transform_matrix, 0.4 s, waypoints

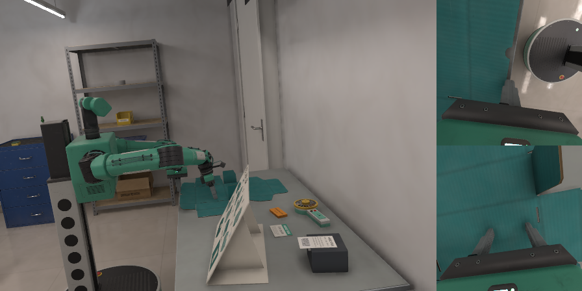R 629 -143 16, 22 -3 -98, -13 -99 0, 70. L 456 11 23, -1 0 -100, -99 14 1, 0. Base. Camera 347 -1884 647, 18 96 -21, 98 -20 -9
right matrix: 0.967 -0.131 0.217 0.629 -0.128 -0.991 -0.028 -0.143 0.219 -0.001 -0.976 0.016; gripper: 0.070
left matrix: -0.136 -0.991 -0.011 0.456 -0.991 0.137 -0.001 0.011 0.003 0.011 -1.000 0.023; gripper: 0.000
base: 0.000 0.000 0.000

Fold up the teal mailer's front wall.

right matrix: 0.971 -0.126 0.204 0.628 -0.124 -0.992 -0.022 -0.143 0.205 -0.004 -0.979 -0.001
left matrix: -0.133 -0.991 0.001 0.489 -0.991 0.133 -0.002 0.007 0.002 -0.001 -1.000 0.073
